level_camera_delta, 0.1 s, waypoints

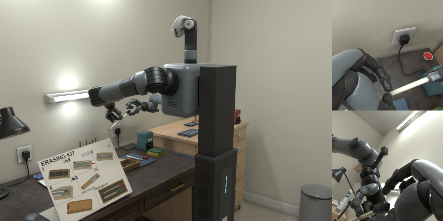R -238 395 2077, -59 45 -67, -39 -89 -25, 21, tips 17 20 123, 26 72 124, 6 43 74, -13 40 66. L -288 446 2014, 64 74 22, 68 -41 -60, 0, tips 18 -34 108, 24 -52 109, 6 -45 63, -14 -43 56. Base. Camera 696, 0 19 98, 100 0 0

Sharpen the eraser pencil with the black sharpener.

R501500499503497501498t500502500i500499500m500500499r500500501 L501499499500500500501t502494497i500506495m500500500r500500500 B500500501
